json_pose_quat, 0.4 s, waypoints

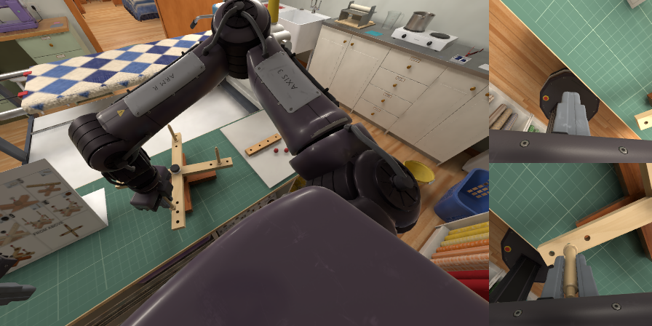R 415 -14 179, 0 -1 -100, 66 -76 1, 13. L 384 266 263, 0 0 -100, 50 -86 0, 0. Base. Head -44 54. Camera 108 -48 657, 42 -41 -81, -69 -72 0
{"right": {"position": [0.415, -0.014, 0.179], "rotation": [0.003, 0.937, 0.350, 0.000], "gripper": 0.013}, "left": {"position": [0.384, 0.266, 0.263], "rotation": [0.000, 0.965, 0.261, 0.001], "gripper": 0.000}, "base": [0.000, 0.000, 0.000], "head": [-0.764, 0.943]}

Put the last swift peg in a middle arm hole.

{"right": {"position": [0.410, -0.016, 0.165], "gripper": 0.000}, "left": {"rotation": [0.000, 0.965, 0.261, 0.002]}}
